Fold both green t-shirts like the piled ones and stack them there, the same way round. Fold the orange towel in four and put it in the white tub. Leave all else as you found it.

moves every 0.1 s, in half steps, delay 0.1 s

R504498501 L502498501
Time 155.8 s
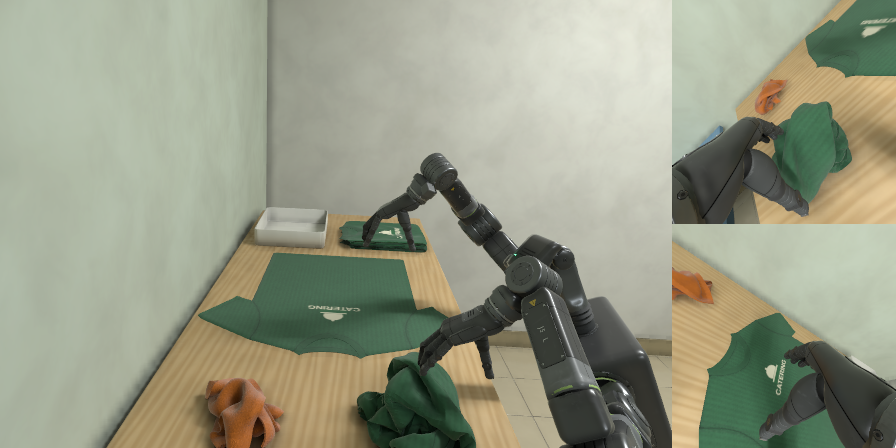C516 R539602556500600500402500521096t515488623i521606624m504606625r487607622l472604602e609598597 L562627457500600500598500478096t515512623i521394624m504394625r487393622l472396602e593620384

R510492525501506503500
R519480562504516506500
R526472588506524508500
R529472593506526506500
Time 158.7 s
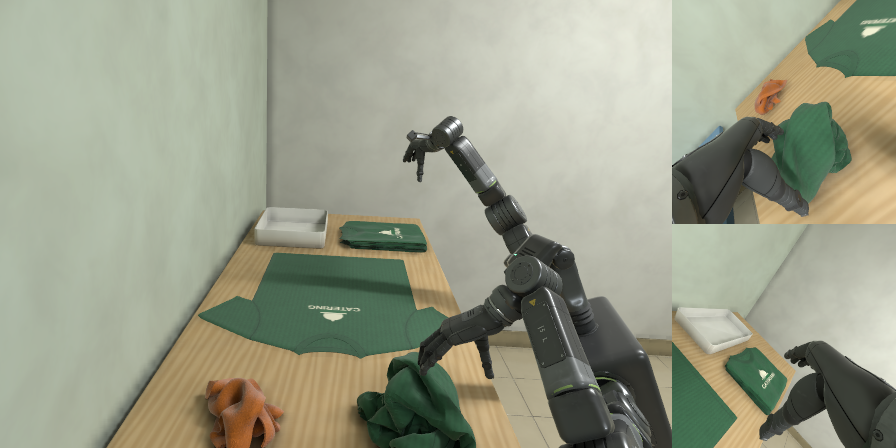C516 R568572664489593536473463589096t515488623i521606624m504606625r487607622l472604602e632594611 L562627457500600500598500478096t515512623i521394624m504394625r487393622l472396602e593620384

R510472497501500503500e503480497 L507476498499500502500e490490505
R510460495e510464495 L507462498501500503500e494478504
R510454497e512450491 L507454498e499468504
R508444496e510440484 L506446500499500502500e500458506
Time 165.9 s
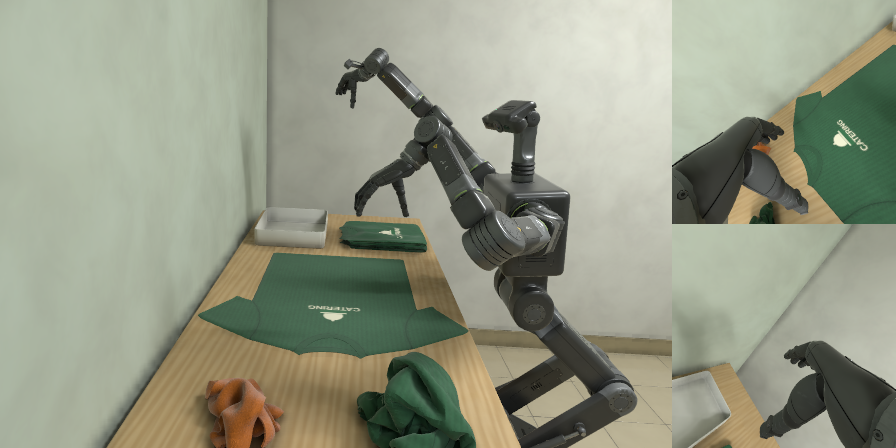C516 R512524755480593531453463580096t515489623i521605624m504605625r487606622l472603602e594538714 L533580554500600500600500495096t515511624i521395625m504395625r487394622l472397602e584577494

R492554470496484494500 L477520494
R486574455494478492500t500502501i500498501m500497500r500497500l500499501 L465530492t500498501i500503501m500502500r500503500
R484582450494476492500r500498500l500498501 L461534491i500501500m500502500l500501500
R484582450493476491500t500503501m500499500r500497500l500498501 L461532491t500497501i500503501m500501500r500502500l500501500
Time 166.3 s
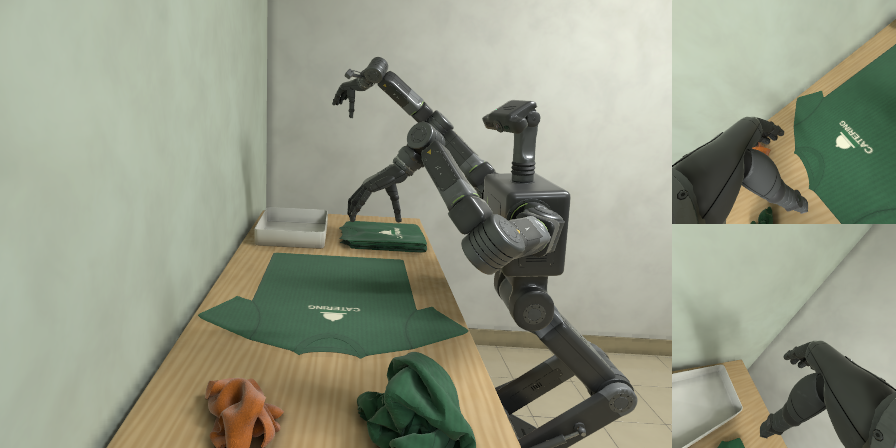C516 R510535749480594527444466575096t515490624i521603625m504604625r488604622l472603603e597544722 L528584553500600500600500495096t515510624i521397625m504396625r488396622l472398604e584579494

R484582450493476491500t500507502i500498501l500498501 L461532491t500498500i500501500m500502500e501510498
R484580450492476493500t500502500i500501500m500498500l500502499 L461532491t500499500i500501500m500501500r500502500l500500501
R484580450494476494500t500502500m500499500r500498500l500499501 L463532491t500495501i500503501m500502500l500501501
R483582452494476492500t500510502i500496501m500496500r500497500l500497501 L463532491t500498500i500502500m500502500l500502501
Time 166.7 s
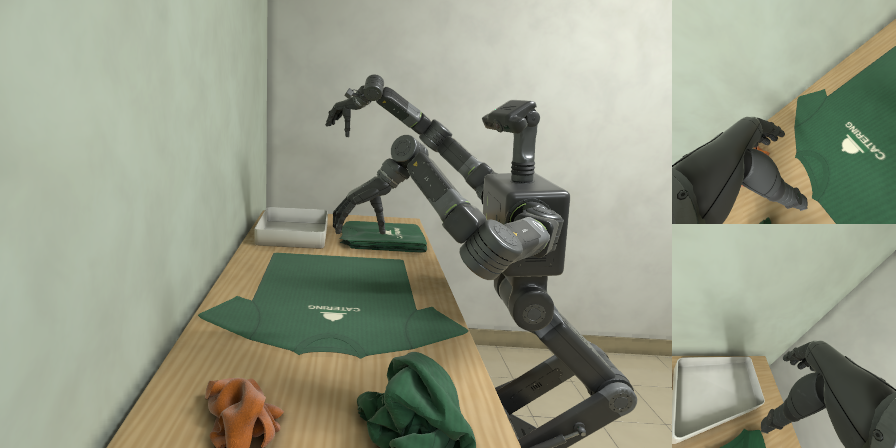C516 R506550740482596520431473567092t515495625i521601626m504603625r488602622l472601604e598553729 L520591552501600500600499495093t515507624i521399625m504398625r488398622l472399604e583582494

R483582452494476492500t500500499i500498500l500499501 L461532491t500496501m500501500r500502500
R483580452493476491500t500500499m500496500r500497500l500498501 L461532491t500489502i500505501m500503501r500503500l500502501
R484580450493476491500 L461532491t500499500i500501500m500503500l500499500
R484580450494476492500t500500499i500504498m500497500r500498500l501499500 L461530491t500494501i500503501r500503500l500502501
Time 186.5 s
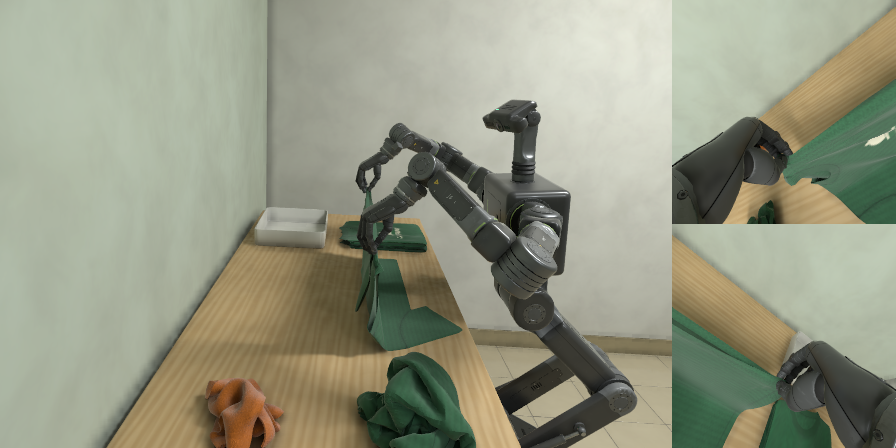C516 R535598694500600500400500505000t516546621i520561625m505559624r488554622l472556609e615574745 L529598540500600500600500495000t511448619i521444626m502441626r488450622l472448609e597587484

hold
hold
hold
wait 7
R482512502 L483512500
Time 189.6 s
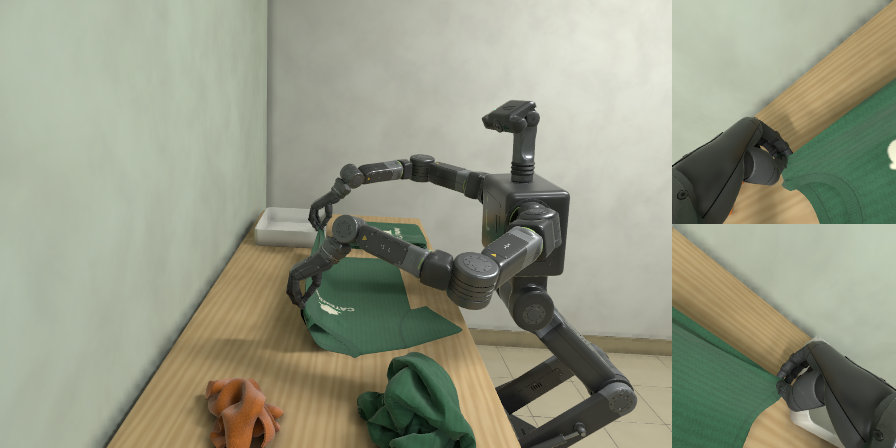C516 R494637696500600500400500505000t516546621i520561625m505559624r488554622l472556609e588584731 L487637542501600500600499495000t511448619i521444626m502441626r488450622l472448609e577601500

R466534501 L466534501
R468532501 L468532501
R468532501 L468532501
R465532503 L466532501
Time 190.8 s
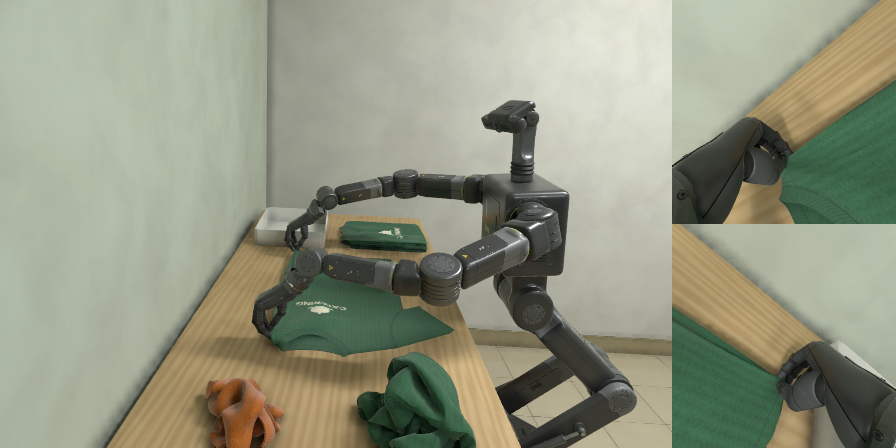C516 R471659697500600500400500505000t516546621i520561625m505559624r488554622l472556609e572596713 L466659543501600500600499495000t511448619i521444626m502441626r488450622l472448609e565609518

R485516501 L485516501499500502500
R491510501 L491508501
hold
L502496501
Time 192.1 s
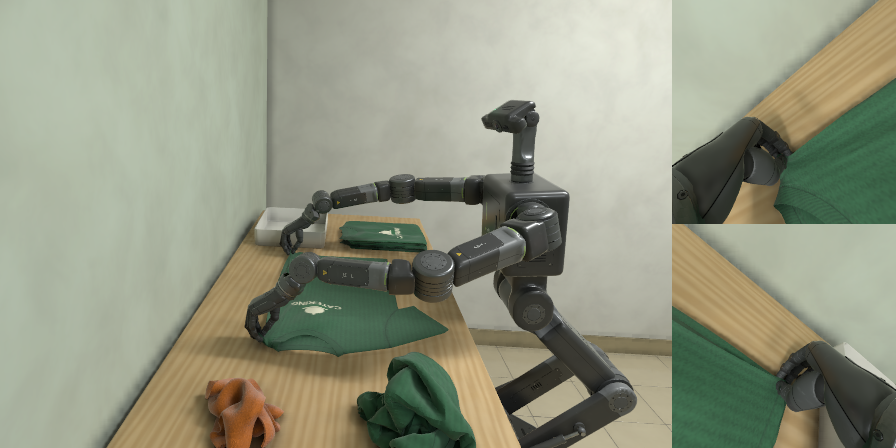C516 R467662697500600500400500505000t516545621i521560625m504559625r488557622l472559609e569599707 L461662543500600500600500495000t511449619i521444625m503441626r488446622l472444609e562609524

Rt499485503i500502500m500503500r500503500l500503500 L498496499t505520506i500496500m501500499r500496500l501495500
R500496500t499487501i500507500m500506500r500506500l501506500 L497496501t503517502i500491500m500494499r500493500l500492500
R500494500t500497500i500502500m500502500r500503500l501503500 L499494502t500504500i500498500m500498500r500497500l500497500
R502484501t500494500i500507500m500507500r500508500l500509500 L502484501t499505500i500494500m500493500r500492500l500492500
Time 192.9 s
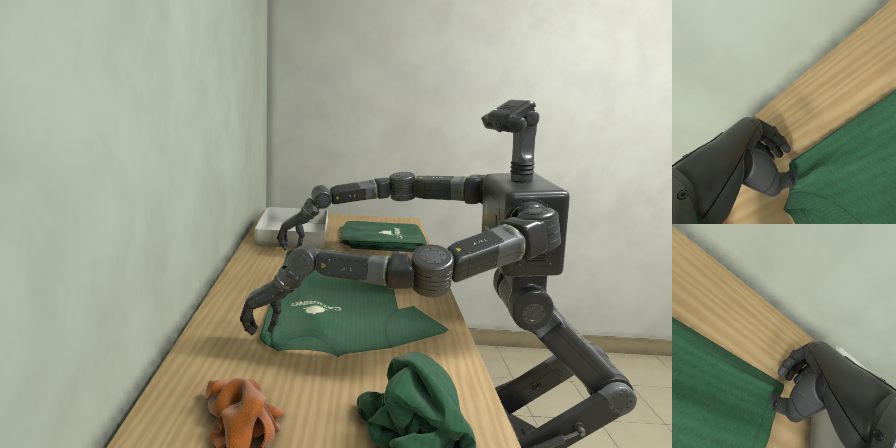C516 R467657698500600500400500505032t515524624i521570625m504570625r488571622l473573609e568597707 L460656543500600499600500495029t515475625i521431625m504431625r487431622l472429609e562606524

R504468501t500491500i500508500m500508500r500508500l500508500 L504468499t500510500i500490500m500490500r500490500l500490500
R504480501t500492500 L503478499
L503490499
Lm500498500
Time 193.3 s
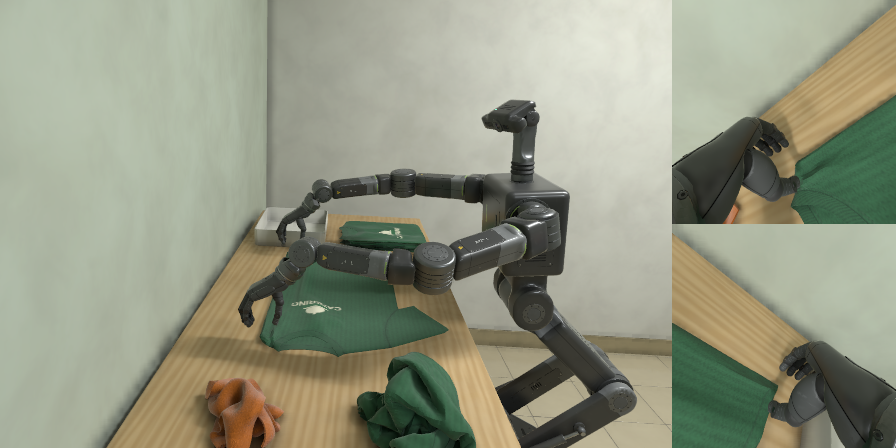C516 R467652698500600500400500505048t515515624i521578625m504579625r488579622l472581609e569594709 L461652542500600499600500495048t515484625i521422625m504421625r487421622l472419610e562604522

hold
hold
R530486498t500498500i500502500m500502500r500502500l500502500 L532488500t500502500i500499500m500499500r500498500l500498500
R561478496l500503500 L563480501i500498500m500498500
R578472495t500497500i500503500m500503500r500503500l500503500 L581474499t500503500i500497500m500497500r500497500l500497500
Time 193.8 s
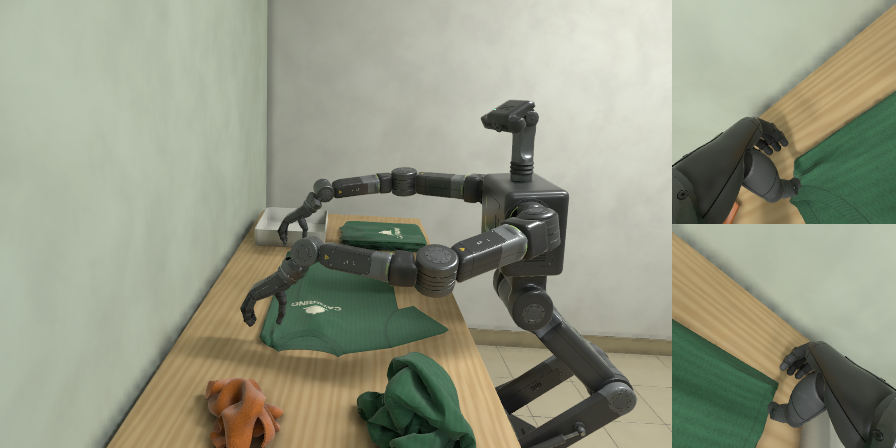C516 R470651698500600500400500505051t515514624i521580625m504580625r488581622l472582609e571593711 L464651543500600499600500495051t515486625i521420625m504420625r487419622l472417609e563604520

R578474495e548472561 L580472501
R573476496t500497500i500503500m500503500r500503500l500502500 L576476501t500503500i500497500m500497500r500497500l501498500
R572478495 L574478501l501498500e541492451
R572476495t500497500i500503500m500503500r500503500l500502500 L574476501t500503500i500497500m500497500r500497500l500498500e542486453
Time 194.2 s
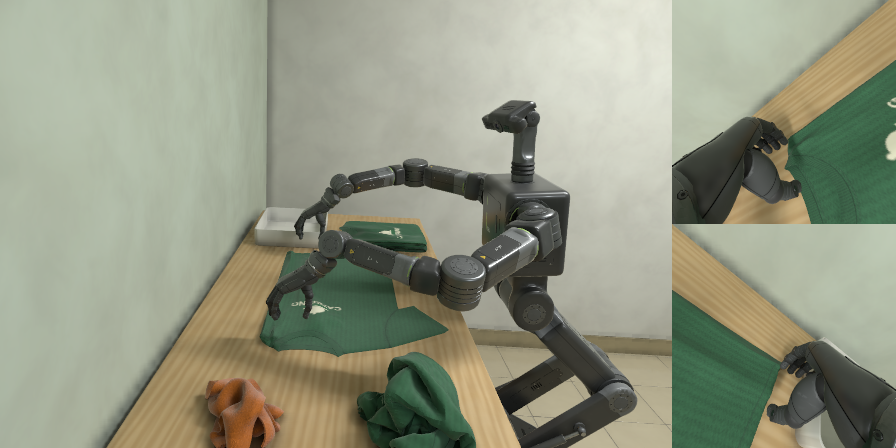C516 R486646697499600500400499505057t515511624i521583625m504583625r488584622l472586609e582587726 L481646543499600499600501495057t515489625i521417625m504417625r487416622l472414609e573605505

R572478495l500502500 L576478501e542488458
R570496495 L574494501r500499500l500499500e540496463
R565512495500500500500 L568512500e542502466
R565522497 L563522501502500501500e540504470
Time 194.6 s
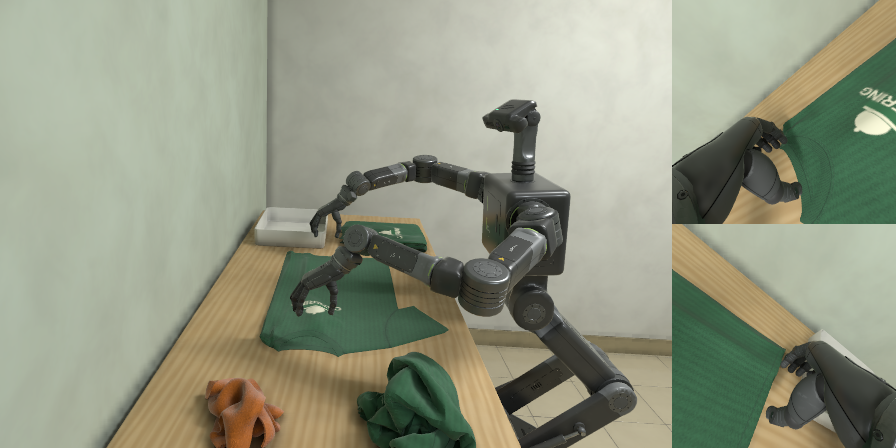C516 R501643696499600500400499505061t515509624i521585625m504585625r488586622l472588609e592585735 L496643542499600499600501495062t515492625i521415625m504415625r487414622l472412609e583603495

R563522497 L563522501
R563522497499500502500 L566522500
R563522497 L566522500500500500500
R565522495 L566522500
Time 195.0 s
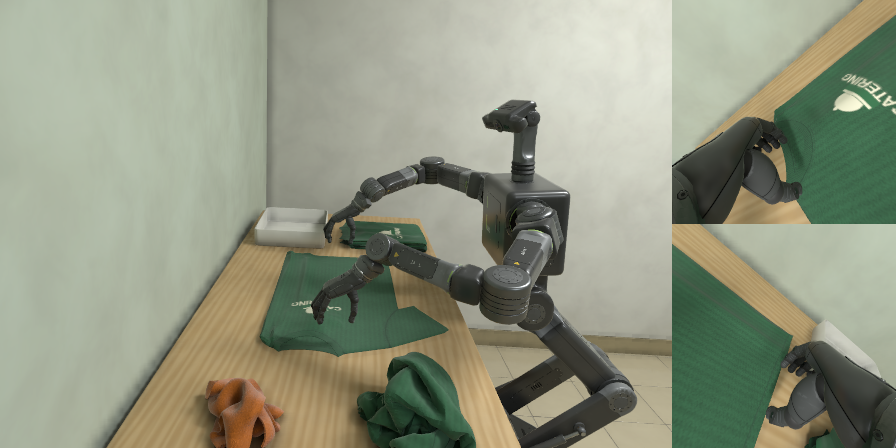C516 R512648695498600500400498505062t515508624i521585625m504585625r488586622l472588609e601587740 L507648543498600500600502495062t515492625i521415625m504415625r487414622l473412609e592603489

R565522495 L564522499500500500500
R563522497 L562520498499500502500
R558522497500500500500 L559520500
R537512498 L540512501
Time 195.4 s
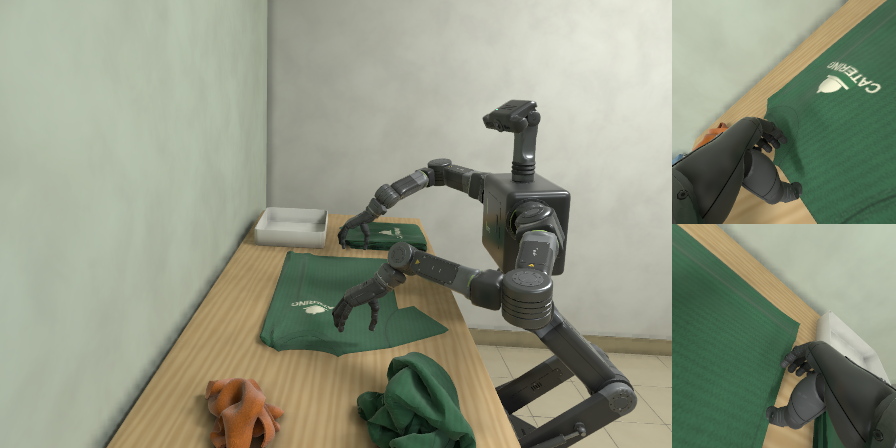C516 R527653694498600500400498505062t515508624i521585625m504585625r488586622l472588609e610589745 L522653542497600500600503495062t515492625i521415625m504415625r487414622l473412609e601603484

R515504499
hold
hold
hold
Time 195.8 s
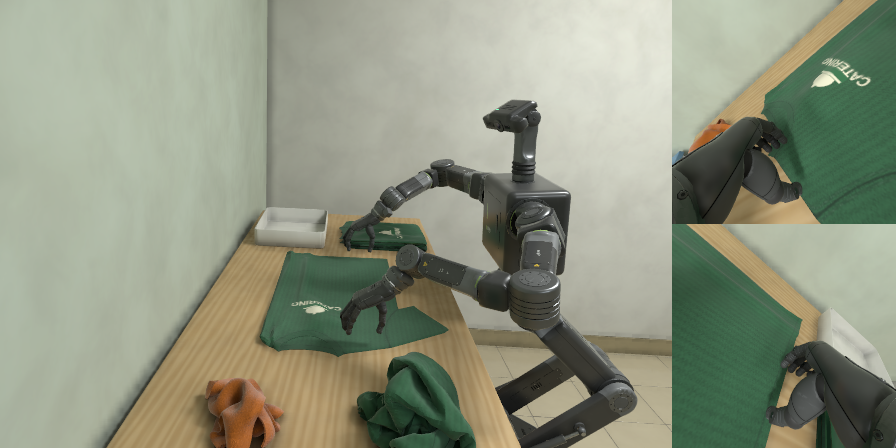C516 R530655694498600500400498505062t515508624i521585625m504585625r488586622l472588609e613590746 L525655543497600500600503495062t515492625i521415625m504415625r487414622l473412609e604602482

hold
hold
R499496502
hold
R500498500
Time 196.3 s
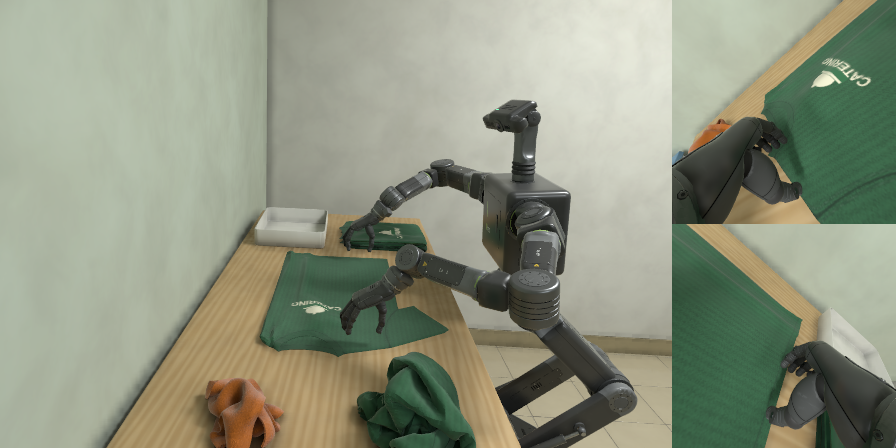C516 R530655694498600500400498505062t515508624i521585625m504585625r488586622l472588609e613590746 L525654543497600500600503495062t515492625i521415625m504415625r487414622l473412609e604602482

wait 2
R503512499 L504512499
R505526498 L508526501
R505532498 L508532501
R505530498 L508530503
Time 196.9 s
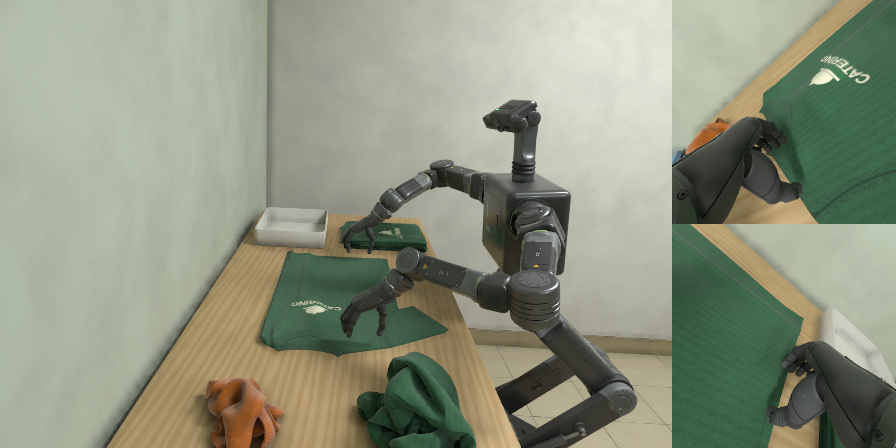C516 R530657694498600500400498505062t515508624i521585625m504585625r488586622l472588609e612591746 L526657543497600500600503495062t515492625i521415625m504415625r487414622l473412609e605603482

R504522499 L506524502
R504516499 L504516501
R502512501 L502510501
R501512498 L501510498
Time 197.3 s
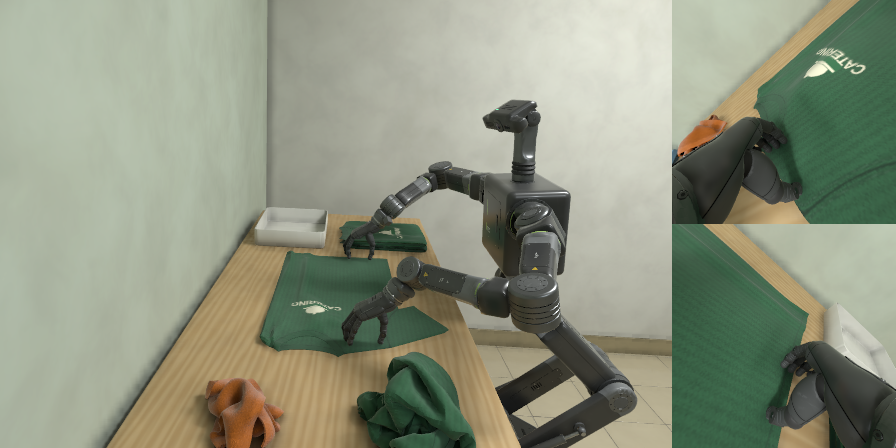C516 R531663694498600500400498505062t515508624i521585625m504585625r488586622l472588609e612592745 L527663543497600500600503495062t515492625i521415625m504415625r487414622l473412609e605605482

L501506498
R502504501t501500500
hold
Rt501504500i500498500m500499500r500495500l500495500 Lt500496500i500502500m500501500r500505500l500505500
Rt501512500i500494500m500497500r500494500l500494500 Lt501487499i500507500m500504500r500506500l500506500
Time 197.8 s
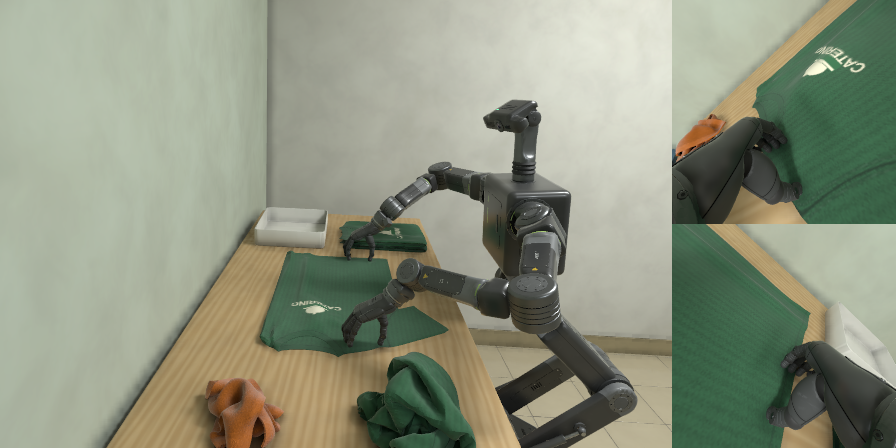C516 R531664694498600500400498505062t514508624i521585625m504585625r488586622l472588609e611593745 L527663543498600500600502495062t515492624i521415625m504415625r487414622l473412609e605605483

Rt502519499i500491500m500495500 Lt501478497i499512499m500506499
Rt502521498i500490499m500494499r500497500l500497500 Lt501476497i499513499m500507499r500504500l500503500
Rt502524496i499488499m500492499r500495500l500496500 Lt501478496i500513499m500509499r500506500l500506500
Rt501513498m500493500r500493500l500493500 L500502500t500491499i500508500m500508500r500508500l500508500
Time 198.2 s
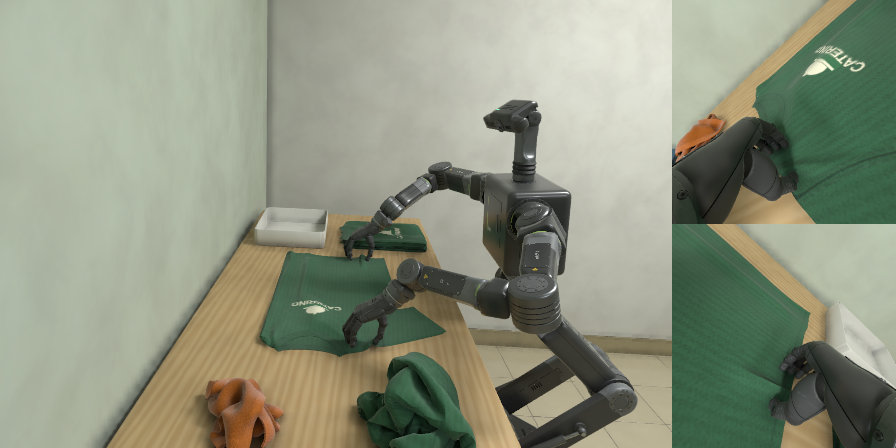C516 R531664693498600500400498505042t515522623i521577625m504581625r488580622l472582609e611593745 L527664543498600500600502495037t516474623i521425625m504420624r487420622l473418609e605605483

Rt500503500i500495500m500494501r500492500l500492500 Lt500500501m500507500r500509500l500509500
Rt499496502i500497500m500495501r500492500l500492500 Lt499505502m500505501r500509500l500508500
R504500501500500500500t499495502r500493500l500494500 Lt499505502r500507500l500507500
Rt499495501i500499500m500497500l500495500 Lt499504501r500505500
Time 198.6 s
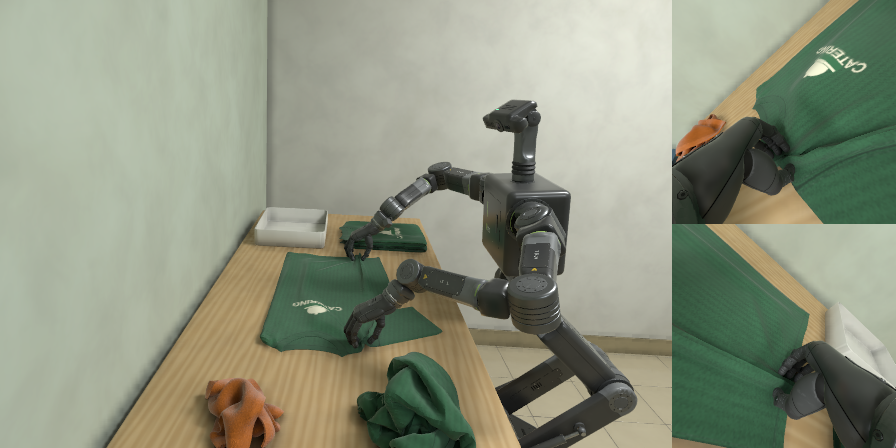C516 R530664694497600500400497505024t516533622i521570625m504574625r488571622l472573609e611593745 L527664543497600500600503495022t516467622i521431625m504429624r487430622l472428610e605605483

R502502501t499495501m500499500r500498500l500498500 Lt500504501i500501500r500502500l500502500
Rt499492501i500504500m500502500r500504500l500504500 Lt500508501i500497500m500498500r500496500l500496500
Rt499488501i500507500m500504500r500509500l500509500 Lt499512501i500493500m500494500r500490500l500490500
Rt500487501i500508500m500505500r500510500l501510500 Lt499513501i500491500m500493500r500489500l500489500
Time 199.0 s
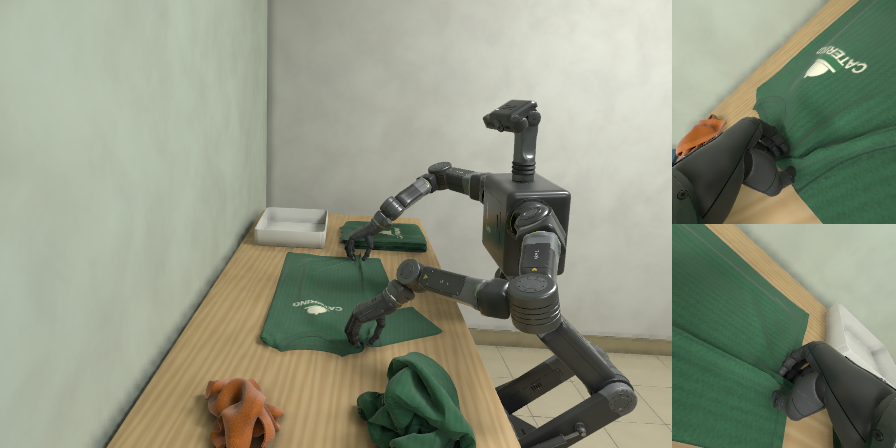C516 R530664694497600500400497505026t515529623i521569625m504572625r488568622l472570609e611593745 L527664543497600500600503495025t516470623i521432625m504430625r487434622l472432610e605605483

Rt500488501m500505500 Lt499513501i500492500m500494500
Rt500490501 Lt500511501m500496500
Rt500491501i500501501 Lt500510501i500499500m500498500
Rt500492501m500500501 Li500501501m500500501
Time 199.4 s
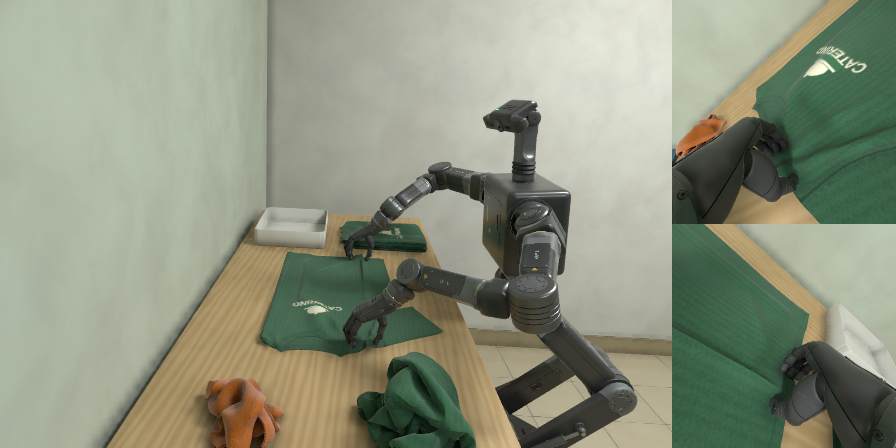C516 R531664694498600500400498505043t515519624i521577625m504577625r488577622l473579609e611593745 L527664543497600500600503495044t514481624i521422625m504422625r487423622l472421610e605605483

Rt500499501i500498501m500498501r500497500l500498500 Lt501501501i500502501m500502501r500502500l500501500
Rt500505500i500498500m500499500r500495500l500495500 Lt501494500i500502500m500501500r500504500l500504500
Rt501518497i500493499m500497499 Lt502481497i500508499m500504499
Rt502528493i500487497m500494498r500496500l500496500 Lt503470493i500513497m500507498r500503500l500504500
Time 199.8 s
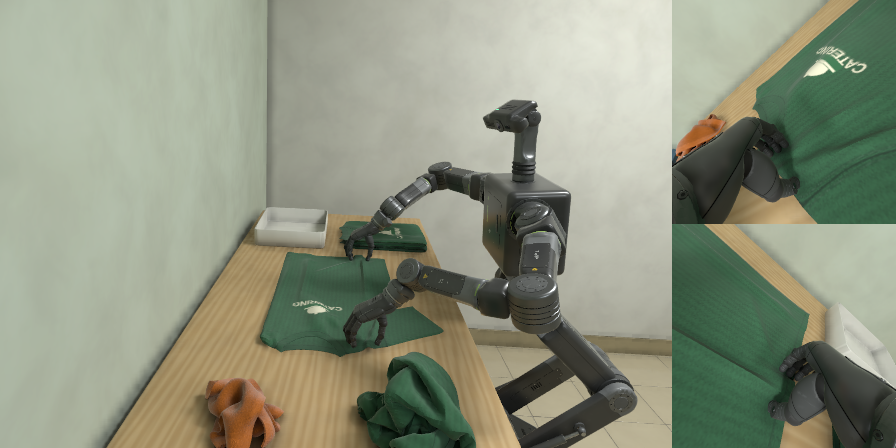C516 R531664693498600500400498505045t515516625i521576626m504577626r488575622l473578609e611593745 L527663543497600500600502495046t514484625i521424626m504423626r487425622l472422610e605605483

Rt503531491i500485497m500492498r500497500l500497500 Lt503468490i500516497m500509498r500503500l500503500
Rt502522493i500487497m500491498r500496500l500496500 Lt502478492i500514497m500509498r500505500l500505500
Rt500507499i500493499m500494500r500495500l500494500 Lt500494499i500507499m500506500r500506500l500506500
Rt499496503i500498500r500494500l500494500 Lt499505503i500503500r500506500l500506500
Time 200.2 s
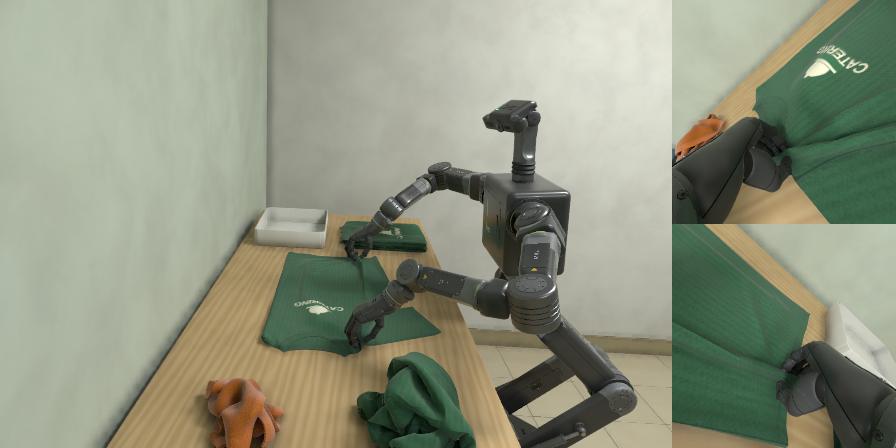C516 R531664694498600500400498505005t517546618i521563623m504569623r488571622l473573609e611593745 L527664543497600500600503495004t517454617i521437623m504432623r487429622l472427610e605605483

Rt499495503i500498500 Lt499506503i500502500m500501500
Rt499490504i500501501m500500501r500499500l500500499 Lt499511504i500499501m500499501r500501500l500500499
Rt499487505i500505502m500503502r500499500l500500499 Lt498516505i500496502m500500501l500499500
Rt499486504i500504502m500500502r500501500l500501500 Lt498517505m500500502l500499500
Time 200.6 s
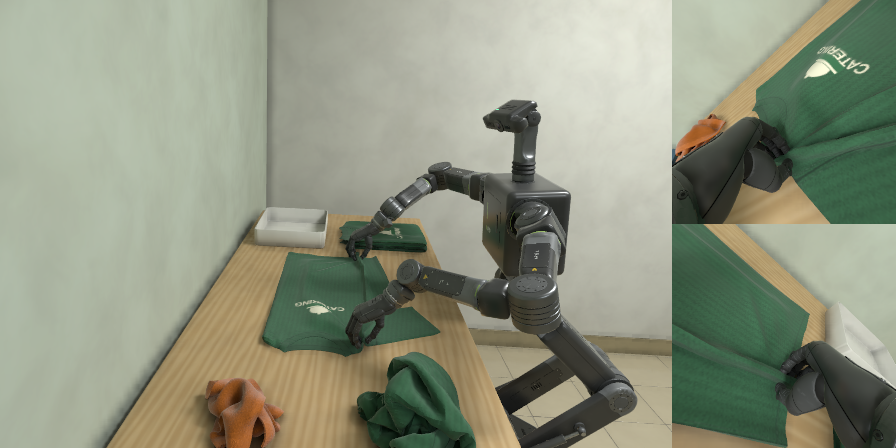C516 R531664694498600500400498505008t516541621i521562624m504566624r488565622l473567609e611593745 L527664543497600500600503495009t516460620i521438624m504434624r487434622l472433609e605605483

Rt499493502i500500501m500497501r500498500l500498500 Lt499506502i500500501m500503501r500503500l500503500
Rt499498500i500501500m500501500r500496500l500496501 Lt500496500m500501500r500505500l500505500
Rt501509498i500495499m500498499 Lt502483495i500508498m500504498l500505500
Rt501518494i500492497m500497498l500497500 Lt503475491i500512496m500506497r500504500l500504500
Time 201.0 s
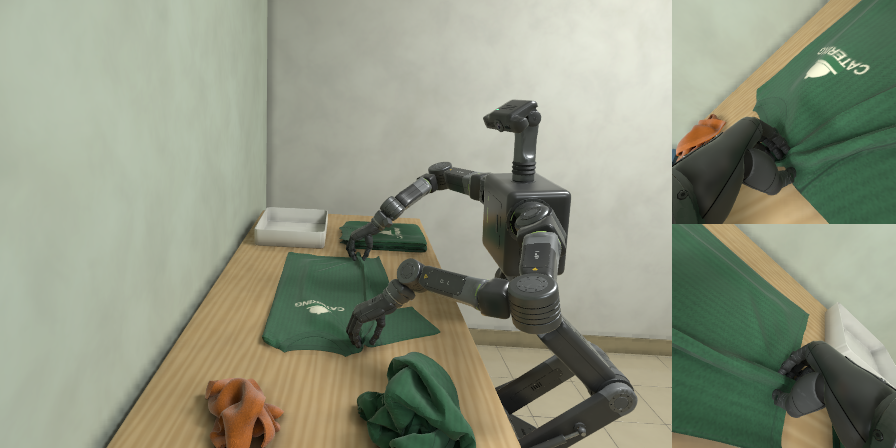C516 R531664694497600500400497505018t515532624i521565625m504565625r488564622l473566609e611593745 L527664543497600500600503495019t515470624i521436625m504435625r487436622l472434609e605605483

Rt503527490i500486496m500493498 Lt504471487i499516494m500508497
Rt503528486i499485494m500492497 Lt502479490
Rt503522488r500499500l500499500 Lt502481491r500501500l501501500
Rt503525486i499484494m500493498r500498500 Lt503476487i500516494m501508497r500502500l501502500
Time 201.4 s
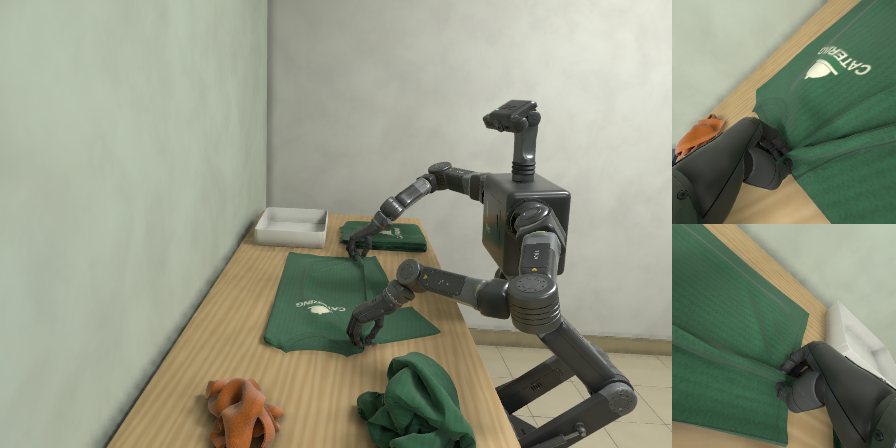C516 R531664694498600500400498505002t516544621i521561624m504562623r488561622l473563609e611593745 L527664543497600500600503495002t516456621i520441624m504438624r487440622l472438609e605605483

Rt504525486i500483494l500498500 Lt504475486
Rr500498500 Li500517493m501509497l500502500
Rt504526485i499482493m501493497l500498500 Lt503474486i499518493r500502499
Rm501492497r500498500 Lt503474486
Rt504527485 Lm500509497l500501500
Ri500481493 Li499519492m500510496r500502500
Lt504473485l500501500
Rl500499500 Ll500501500
Rr500499500 Lt504473485
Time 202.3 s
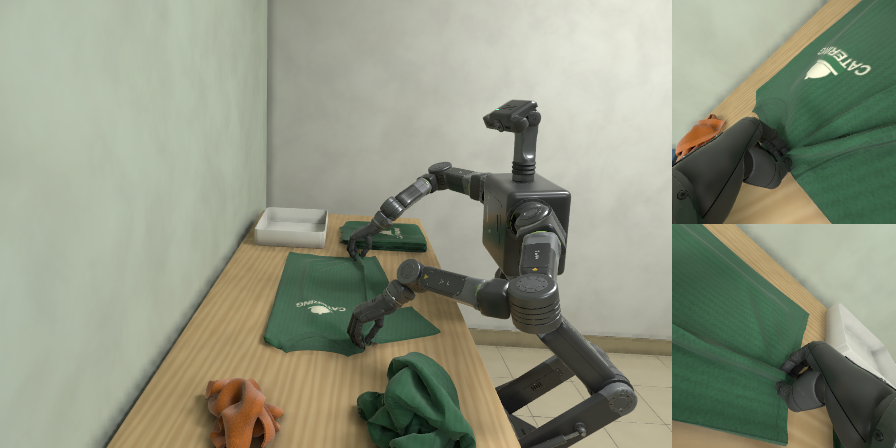C516 R531664694497600500400497505001t517545621i522561625m505561624r488558622l472560609e611593745 L527664543497600500600503495001t516456621i519440624m504439624r487443622l473441609e605605483

Rt503528484m500491497
hold
Rr500499499
Ri498480492l500499500
hold
Rr500499500
R500498500 L499498497
R498490499 L496490499500500500500
R496484501 L494484498
R496478501499500502500 L494480498
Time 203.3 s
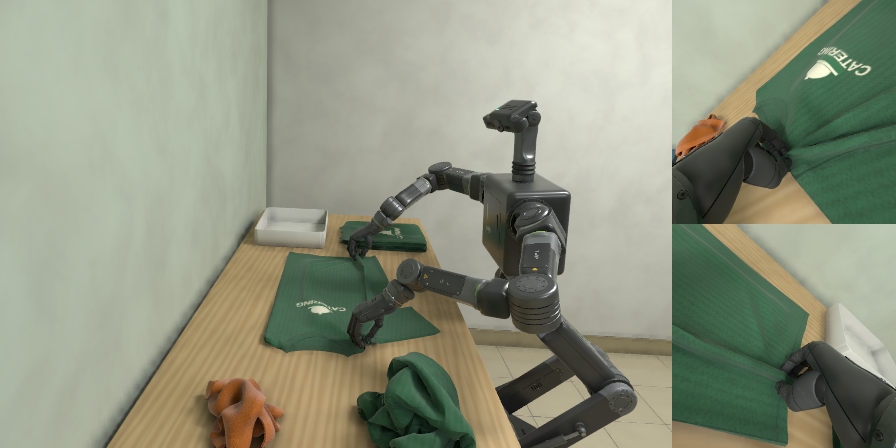C516 R531664694498600500400498505001t516545621i521561625m504561624r488557622l472558609e611593745 L527664543497600500600503495001t516456621i519440624m504439624r487443622l473442609e605605483

R497478501 L496478499
R497478501 L496478501
R491474501501500503500 L491474501501500503500
R482464502e494484498 L483464500e492486499
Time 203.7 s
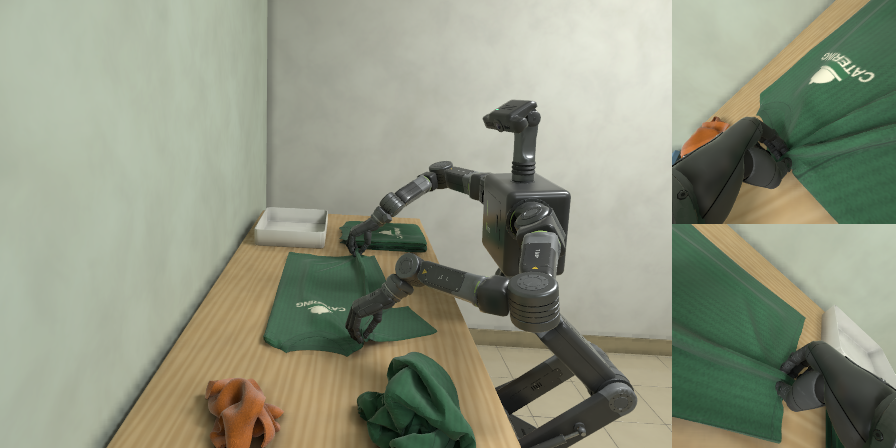C516 R530659694497600500400497505001t516545621i521561625m504561624r488557622l472558609e612592746 L526659543497600500600503495001t515456621i519440624m504439624r487443622l473442609e604604482

R476456502501500503500e489480496 L477456498501500504500
R474452502 L473452499i501520492
R476454502499500504500 L475454500499500504500
R475452504 L475452500
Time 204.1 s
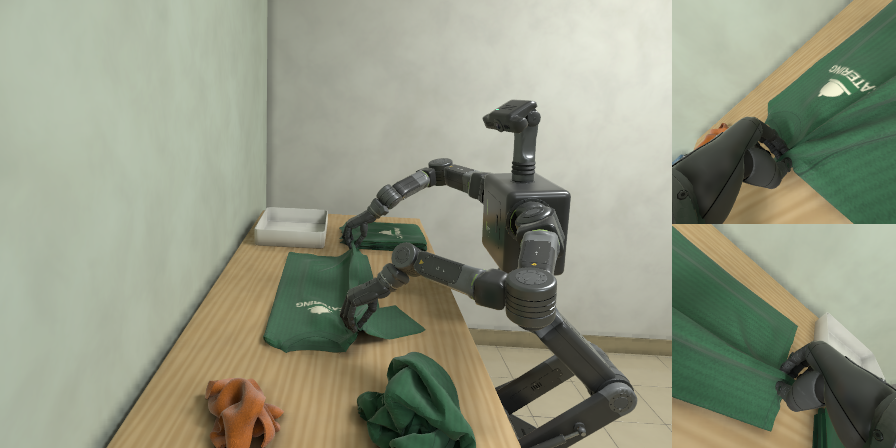C516 R525651694495600501400495505001t516545621i521561625m504561624r488557622l472558609e610589745 L521651543495600500600505495001t515456621i519440624m504439624r487443622l473442609e602602483

R473454503501500504500 L475452500501500504500m500510496r500502500
R471454503 L472454501l500501500
R470454502501500503500 L470456502
R468454501 L468456501499500502500
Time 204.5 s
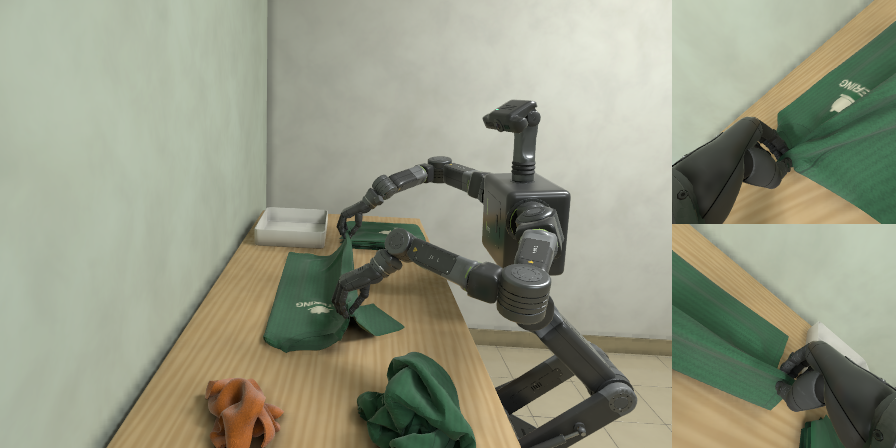C516 R519642695493600500400493505001t516545621i521561625m504561624r488557622l472558609e608586744 L515642543492600500600508495001t516456621i519440625m504439624r487444622l473442609e599600484

R470456502499500502500 L468456501
R470454502499500504500 L470454502501500504500
R470456502501500504500 L470454500
R470454502 L470454500
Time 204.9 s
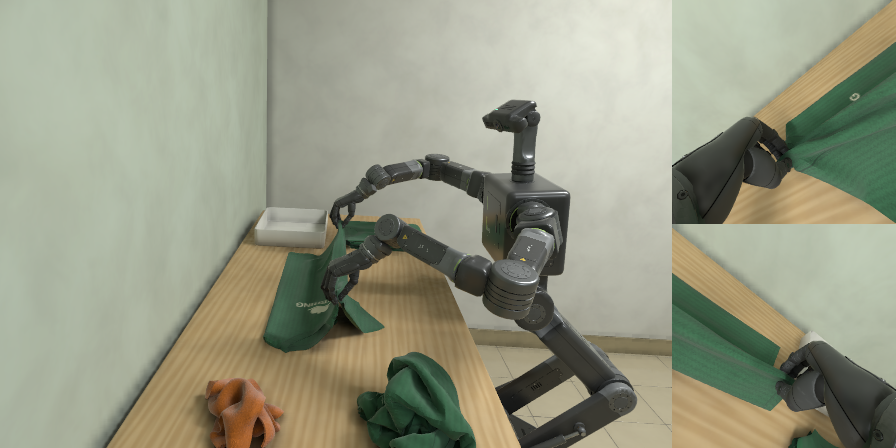C516 R512633695491600500401491505001t516545621i521561625m504561624r488557622l472558609e604584742 L508633543491600500599509495001t515456621i519440625m504439624r487444622l472443609e593600487

R468454501501500503500 L468454501499500504500
R463458502 L463458502m501510496
R461460501499500504500 L461458503501500504500
R460458501499500504500e476482483 L459460503
